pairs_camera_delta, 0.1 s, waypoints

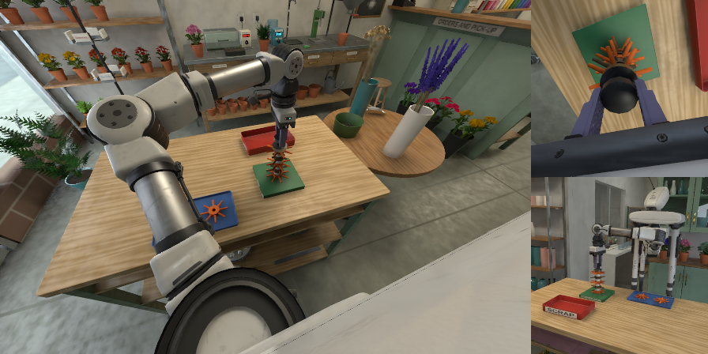R 50 -128 593, 0 66 75, -20 -73 65, 39. Base. Camera 559, 0 -66 -75

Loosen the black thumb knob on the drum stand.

position x=+0 y=-2 z=-2 rotation rx=+0.1 ry=+0.0 rz=+0.4 grip=+13 | base forward=+0 left=+0 turn_left=+0.0
